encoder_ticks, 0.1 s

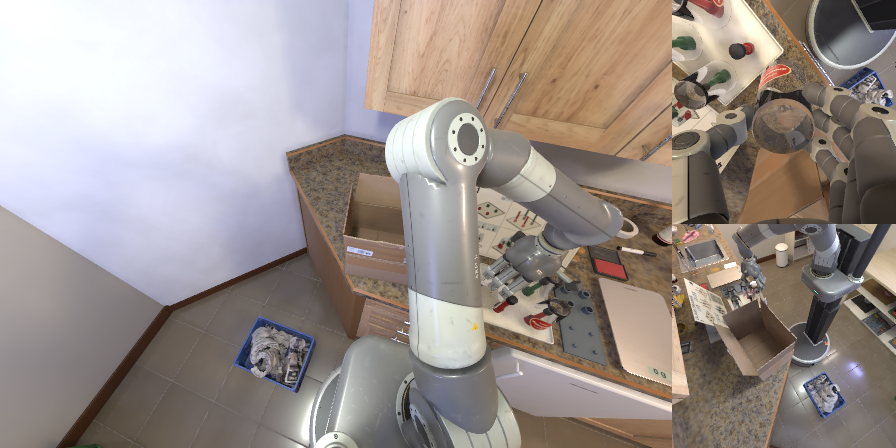R joints -36 46 -79 125 36 69 133, 436 -196 1182, 1 -1 -100, -68 73 -1, 59, tips 0 -42 176, 30 27 178, 0 40 178, -30 24 178. Torso joints 989. Base. Camera 9 180 1849, 57 17 -80, 29 -96 0
1642,2570,1148,3467,2458,2836,3562,59,0,-42,176,30,27,178,0,40,178,-30,24,178,989,0,0,2048

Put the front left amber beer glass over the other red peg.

1744,2558,1196,3400,2423,2844,3473,44,0,-28,173,30,20,176,0,31,177,-30,17,176,989,0,0,2048
